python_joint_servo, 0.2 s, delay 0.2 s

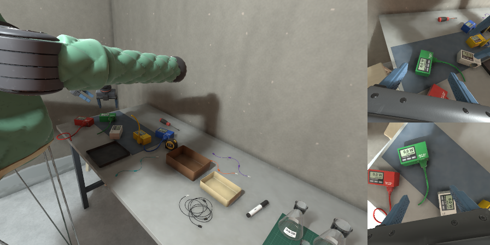R joints 83 12 -104 98 65 -66 -123, 712 205 172, 24 17 -96, 59 -81 0, 90. L joints 27 70 -43 107 -84 38 -38, 739 399 177, 46 -61 -65, -80 -60 1, 90. Torso joints 830. Base. Camera -175 -730 674, 82 36 -44, 43 -90 7
right.servo_j([1.446, 0.208, -1.808, 1.715, 1.142, -1.153, -2.146])
right.gripper.move(0.090)
left.servo_j([0.476, 1.215, -0.753, 1.867, -1.459, 0.665, -0.661])
left.gripper.move(0.090)
torso.move(0.830)
base.move(0.000, 0.000, 0.000)

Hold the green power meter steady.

right.servo_j([1.447, 0.210, -1.807, 1.718, 1.143, -1.154, -2.146])
